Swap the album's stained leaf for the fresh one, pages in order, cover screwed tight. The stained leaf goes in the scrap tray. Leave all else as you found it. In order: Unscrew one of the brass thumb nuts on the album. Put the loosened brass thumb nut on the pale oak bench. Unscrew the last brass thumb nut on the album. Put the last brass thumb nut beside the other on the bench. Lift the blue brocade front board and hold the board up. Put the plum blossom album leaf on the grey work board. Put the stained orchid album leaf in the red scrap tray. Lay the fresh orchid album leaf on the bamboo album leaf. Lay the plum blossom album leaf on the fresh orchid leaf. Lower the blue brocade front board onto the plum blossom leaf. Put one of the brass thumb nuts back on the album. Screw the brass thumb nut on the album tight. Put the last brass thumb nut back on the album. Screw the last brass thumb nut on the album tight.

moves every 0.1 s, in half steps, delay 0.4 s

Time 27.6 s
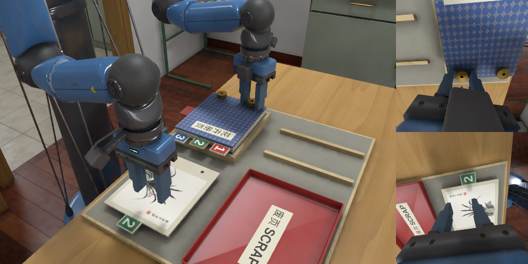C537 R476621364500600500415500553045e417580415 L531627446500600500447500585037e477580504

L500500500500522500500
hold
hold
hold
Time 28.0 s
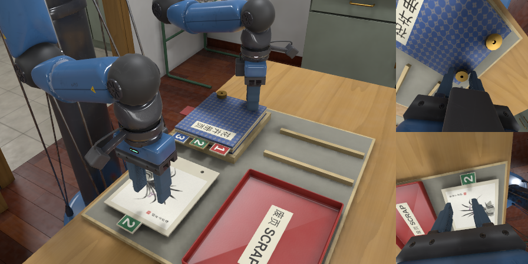C537 R476621364500600500415500553045e417580415 L531627446500600500522500598037e477580504

L497500501500492500493
L497500501500452500504
L498500499500412500500
L500500500500392500500
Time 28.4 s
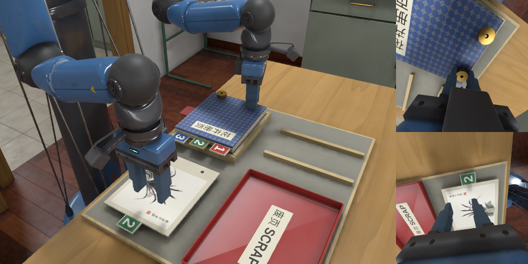C537 R476621364500600500415500553045e417580415 L531627446500600500526500597025e477580504

L500500500500388500500
L500500500500388500500
L500500500500388500500
L498500499501388498500
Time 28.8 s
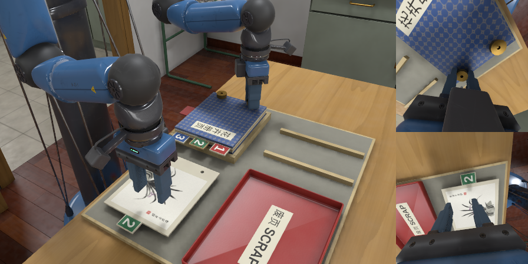C537 R476621364500600500415500553045e417580415 L531627446500600500471500596025e477580504

L500500500501388498500
L500500500498388499500
L500500500498388499500
L500500500500388500500
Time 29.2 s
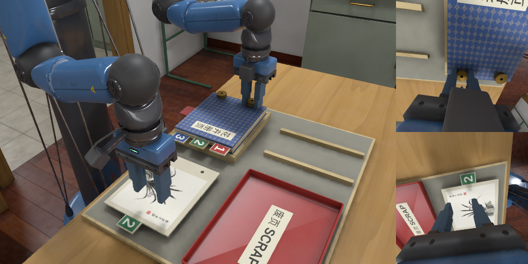C537 R476621364500600500415500553045e417580415 L531627446500600501409500541025e477580504

L500500500500388500500
L500500500501390498500
L500500500501388498500
L500500500500388500500
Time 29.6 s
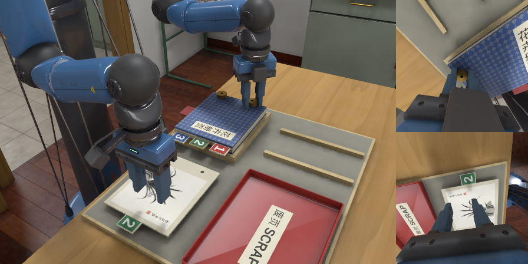C537 R476621364500600500416500553045e417580415 L531627446500600500409500459025e477580504

L500500500500388500500
L500500500501388498500
L500500500501388498500
L502500501500388500500
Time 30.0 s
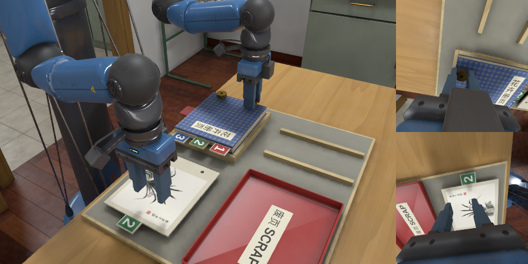C537 R476621364500600500416500553045e417580415 L531627446500600500470500405025e477580504

L502500501500388500500
L500500500501388498500
L500500500501388498500
L500500500500390500500
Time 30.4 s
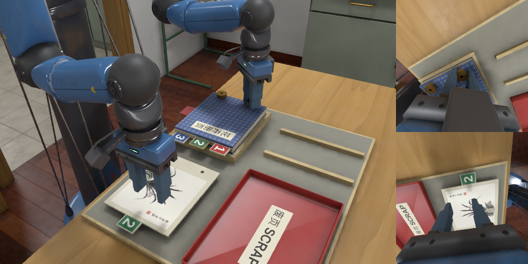C537 R476621364500600500415500553045e417580415 L531627446500600500551500414025e477580504

L499500502500388500500
L499500502501388498500
L499500502501396498500
L500500500500434500500
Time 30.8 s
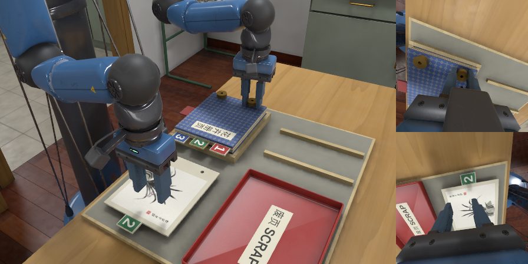C537 R476621364500600500415500553045e417580415 L531627446500600500598500481025e477580503

hold
hold
hold
L499500502500500500512
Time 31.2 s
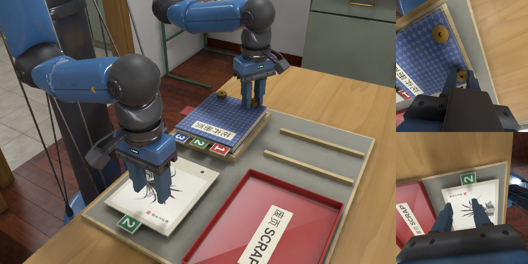C537 R476621364500600500415500553045e417580415 L531627446500600500587500549025e477580503

hold
hold
hold
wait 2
L501500498500526500500
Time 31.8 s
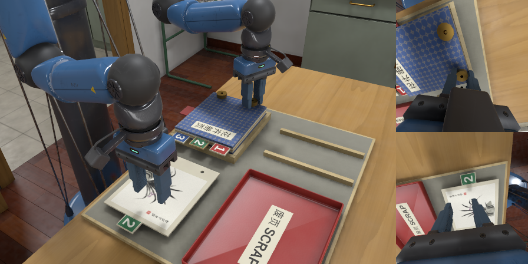C537 R476621364500600500415500553045e417580415 L531627446500600500586500550036e477580504

L501500498500572500500
L500498500500604500500
L500498500500614500500
L500500500500616500500
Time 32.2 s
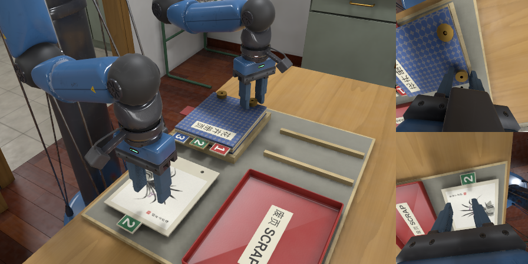C537 R476621364500600500415500553045e417580415 L531627446500600500590500543037e477580504

L500500500500616500500
L499500502500614500500
L500500500500614500500
L500500500500614500500
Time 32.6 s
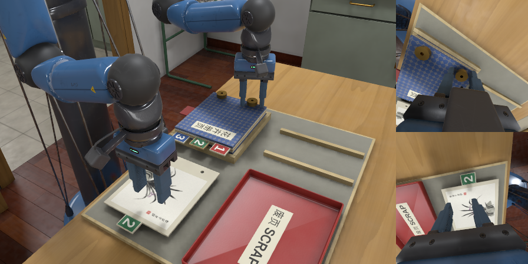C537 R476621364500600500415500553045e417580415 L531627446500600501593500463037e477580503

L500498500500616500500
L500498500500616500500
L500500500502614501500
L500500500502614501500
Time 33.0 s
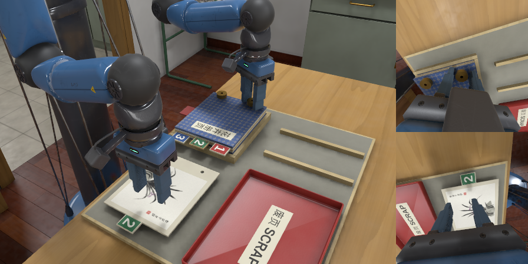C537 R476621364500600500415500553045e417580415 L531627446501600500532500405037e477580504

L500500500500616500500
L500500500500616500500
L499500502500616500500
L500498500500614500500
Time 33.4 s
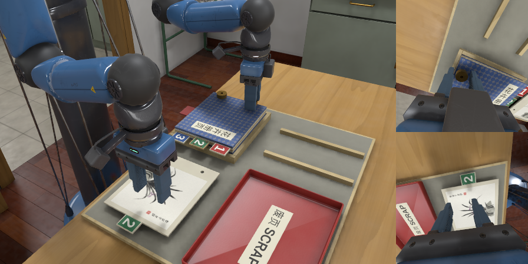C537 R476621364500600500415500553045e417580415 L531627446500600500448501415037e477580504

L498500499502614501500
L498500499502590501482
L500500500500544500500
hold
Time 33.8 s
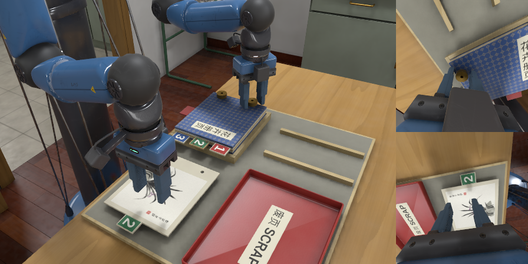C537 R476621364500600500415500553045e417580415 L531627446500600500401500485037e477580504

hold
hold
hold
L500498500500474500493
